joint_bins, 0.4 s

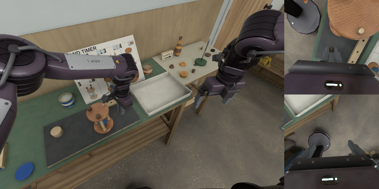R joints -17 130 17 123 -64 29 142, 398 -323 234, 0 0 -100, 0 -100 0, 110. L joints 103 -3 -128 69 -68 28 -74, 519 35 80, -10 14 -99, 81 58 0, 16. Torso joints 788. Base. Camera 134 -14 636, 65 -10 -75, -15 -99 0

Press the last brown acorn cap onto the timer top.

128 128 128 128 128 128 128 255 161 149 138 153 109 142 118 1 128 128 128 128
